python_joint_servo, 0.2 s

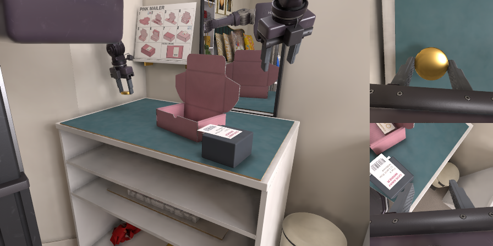R joints 77 76 -73 124 -62 -9 75, 496 -218 293, 48 30 -82, 80 -54 26, 60. L joints 53 69 -64 63 -64 -6 -86, 507 561 101, 21 3 -98, 27 -96 3, 56. Torso joints 816. Base. Camera -113 -519 343, 65 69 -32, 73 -69 1
right.servo_j([1.350, 1.322, -1.282, 2.170, -1.076, -0.159, 1.313])
right.gripper.move(0.060)
left.servo_j([0.930, 1.208, -1.124, 1.096, -1.117, -0.107, -1.496])
left.gripper.move(0.056)
torso.move(0.816)
base.move(0.000, 0.000, 0.000)

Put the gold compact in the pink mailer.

right.servo_j([1.350, 1.323, -1.281, 2.171, -1.076, -0.159, 1.314])
left.servo_j([1.048, 1.148, -1.115, 0.983, -1.273, -0.109, -1.537])
left.gripper.move(0.054)
